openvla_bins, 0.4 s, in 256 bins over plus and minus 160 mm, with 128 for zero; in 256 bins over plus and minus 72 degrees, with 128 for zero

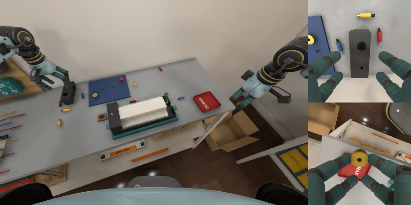R 328 -8 499, -7 49 87, -77 52 -36, 21, tips 19 -18 131, 19 19 131, -19 11 129, -19 -10 129. L -447 -89 595, 0 55 84, -98 17 -11, 55, tips 19 36 131, 19 -35 131, -19 -35 131, -19 35 131. Base. Head 0 55. Camera 1357, 0 -57 -82

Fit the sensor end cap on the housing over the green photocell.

128 128 128 128 128 128 13 128 128 128 128 128 128 128 128 128 128 128 128 128 132 133 128 128 128 127 128 128 128 128 128 128 128 128 128 128 128 128 128 128 128 128 128
